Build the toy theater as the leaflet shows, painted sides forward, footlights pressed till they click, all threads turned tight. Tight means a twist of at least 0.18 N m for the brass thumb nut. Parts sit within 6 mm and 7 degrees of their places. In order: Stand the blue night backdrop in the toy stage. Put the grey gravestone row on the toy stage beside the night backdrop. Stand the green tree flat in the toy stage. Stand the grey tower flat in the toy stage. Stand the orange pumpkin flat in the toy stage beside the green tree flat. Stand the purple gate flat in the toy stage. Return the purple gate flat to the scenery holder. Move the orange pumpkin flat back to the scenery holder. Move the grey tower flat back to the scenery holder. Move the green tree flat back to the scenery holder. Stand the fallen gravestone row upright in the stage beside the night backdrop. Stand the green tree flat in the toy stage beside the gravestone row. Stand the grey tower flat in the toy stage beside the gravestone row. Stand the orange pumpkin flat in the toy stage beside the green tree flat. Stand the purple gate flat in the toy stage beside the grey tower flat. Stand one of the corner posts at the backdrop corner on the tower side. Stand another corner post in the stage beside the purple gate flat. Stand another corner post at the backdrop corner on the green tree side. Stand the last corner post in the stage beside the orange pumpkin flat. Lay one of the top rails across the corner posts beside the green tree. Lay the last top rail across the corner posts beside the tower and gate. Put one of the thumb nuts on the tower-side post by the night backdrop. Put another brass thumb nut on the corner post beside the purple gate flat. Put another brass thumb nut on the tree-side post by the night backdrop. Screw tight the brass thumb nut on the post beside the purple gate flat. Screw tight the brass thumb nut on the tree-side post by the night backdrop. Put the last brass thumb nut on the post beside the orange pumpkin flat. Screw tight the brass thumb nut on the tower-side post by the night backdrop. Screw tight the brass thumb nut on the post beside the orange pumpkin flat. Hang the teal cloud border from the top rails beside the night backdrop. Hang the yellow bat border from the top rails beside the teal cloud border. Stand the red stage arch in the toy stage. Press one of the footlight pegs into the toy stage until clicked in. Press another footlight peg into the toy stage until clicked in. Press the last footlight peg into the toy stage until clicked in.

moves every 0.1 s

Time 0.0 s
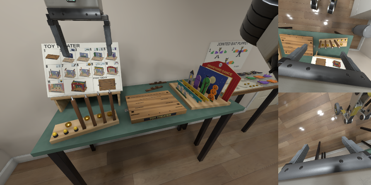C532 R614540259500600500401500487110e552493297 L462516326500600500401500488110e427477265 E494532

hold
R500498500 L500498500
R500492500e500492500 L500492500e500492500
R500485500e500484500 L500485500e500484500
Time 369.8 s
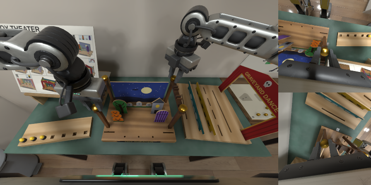C552 R536579330500600500547500412026e598531294 L461579293500600500402500519026e389522284 E500552

R500500500500555499500 L500501500500555500500
R500500500500546500500 L500501500500546500500
R500500500500534500500 L500501500500535500500
R500500500500519500500 L500501500500519500500
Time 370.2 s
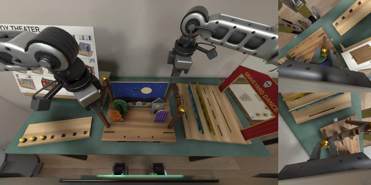C552 R536580330500600500481500402026e598532294 L461579293500600500436500577026e389524284 E500552

R500500500500507500500
L500500500500501500500
hold
hold
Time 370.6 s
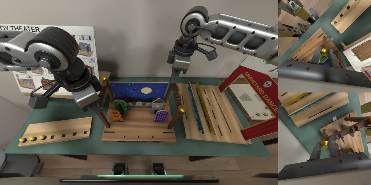C552 R536580330500600500475500403026e598532294 L461579293501600500440500580026e389524284 E500552

R500500500500487500510 L500500500500487500510
R500500500500473500508 L500500500500472500508
R500500500500459500500 L500501500500458500500e501496500
R500500500500449500500e499495501 L500500500500449500500
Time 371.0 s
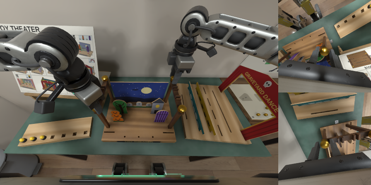C552 R536579330500600500511500401034e598532294 L461579293500600500415500553034e389523284 E500552

R500500500500444500500 L500500500500445500500
R500500500500443500500 L500500500500444500500
R500501500500444500500 L500500500499444500500
R500500500500444500500 L500500500499443500500e500497500
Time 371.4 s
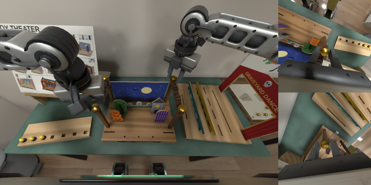C552 R536579330500600500581500441034e598531294 L461579293500600500403500474034e389523284 E500552

R500500500500443500500 L500500500500443500500
R500500500500443500500 L500500500500444500500
R500500500499444500500 L500500500500444500500
R500500500499444500500 L499500500500443500500e500496499
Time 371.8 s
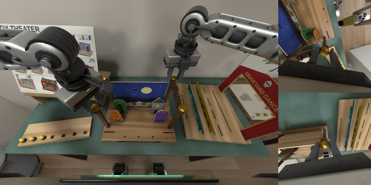C552 R536579330500600500598500521034e598531294 L461579293500600500455500411034e389522284 E500552

R500500500500443500500 L500500500500443500500
R500500500500443501500 L500500500500444500500
R500500500500444501500 L500500500500444500500
R500500500500444500500 L500500500500443500500
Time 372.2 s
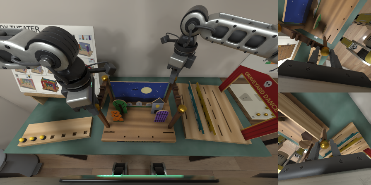C552 R536579330500600500550500587034e598531294 L461579293500600500536500407034e389521284 E500552

R500500500500443500500e500496500 L500500500500443500500e501497500
R500500500500443500500 L500500500500444500500
R500500500500444500500 L500500500500444500500
R500500500500444500500 L500500500500443500500
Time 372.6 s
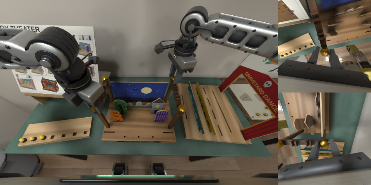C552 R536580330500600500469500595034e598530294 L461579293500600500593500464034e389521284 E500552

R500500500499443500500 L500500500500443500500e501497500
R500500500499443500500 L500500500500444500500
R500500500500444500500 L500500500500444500500
R500500500500444501500 L500500500500443500500e501497500
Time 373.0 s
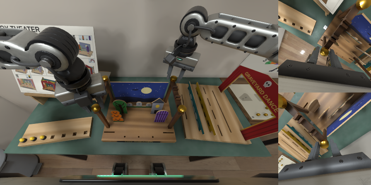C552 R536580330500600500409500540034e598530294 L461580293500600500589500546034e389520283 E500552

R500500500500443501500 L500500500500443500500
R500500500500445500500 L500499500500445500500
R500500500500454500500 L500500500500454500500
R499500500500468500483 L500500500500468500483
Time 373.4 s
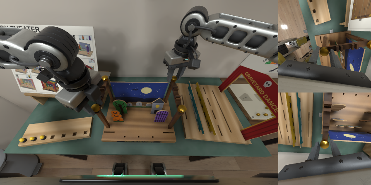C552 R536580330500600500407500464034e598530294 L461579294500600500531500595034e389520283 E500552

R500500500500494500500 L500500500500494500500e501497500
R500500500500519499500 L500500500500520500500
R500500500500539500500e499497501 L500500500500540500500
R500500500500551500500 L500500500500551500500
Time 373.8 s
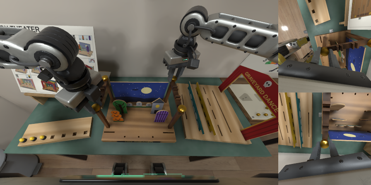C552 R535579330500600500402500482026e598530294 L461579293500600500549500587026e389519283 E500552

R500500500500556500500 L500500500500555500500e500500500
R500500500500557500500 L500500500500556501500
R500500500500557500500 L500500500500557501500
R500500500500557500500 L500500500500557500500
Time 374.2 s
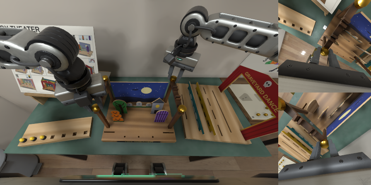C552 R536580330500600500421500561026e598530294 L461579293500600500597500523026e389520284 E500552

R500500500500556500500 L499500500500556500500e499500499
R500500500500556500500 L499500500500556500500
R500500500500557500500 L500500500501557501500
R499500500500557500500 L500500500501557501500
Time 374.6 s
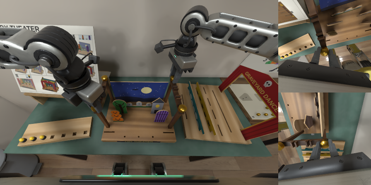C552 R536579330500600500493500600026e598530294 L461579293501600500582499443026e389521283 E500552

R499500500500557500500 L499500500501557501500e499500500
R500500500500556500500 L499500500500557500500
R500500500500556500500 L500500501500556500500
R500500500500557500500e500498500 L500500501501556501500e500499501
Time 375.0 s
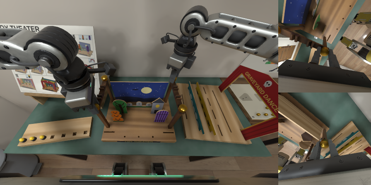C552 R536579330500600500569500572026e598531294 L461579293501600500513500401026e389522283 E500552

R500500501500557500500 L500500500501557500500
R500500501500557500500 L500500500501557500500
R500500500500557500500 L500500501500557500500
R500500500500556500500 L500500501500557500500e500499500
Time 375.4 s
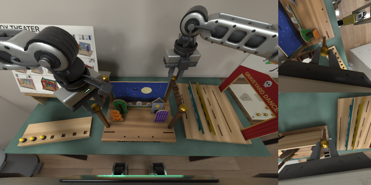C552 R536579330500600500600500496026e598531294 L461579293500600500434500425026e389522284 E500552

R500500500500556500500 L500501500501556500500
R500500500500557500500 L500501500501556500500
R500500500500557500500 L500500501500557500500
R500500500500556500500 L500500501500557500500
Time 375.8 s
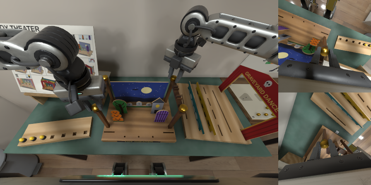C552 R536579330500600500564500423026e598531294 L461579293500600500400500498026e389523284 E500552

R500500500500556500500e500497500 L500501501501556500500e501498500
R500500500500555499500 L500501500501555500500
R500500501500547499500 L500501501501546500500
R500500501500535500500 L500500501500534500500
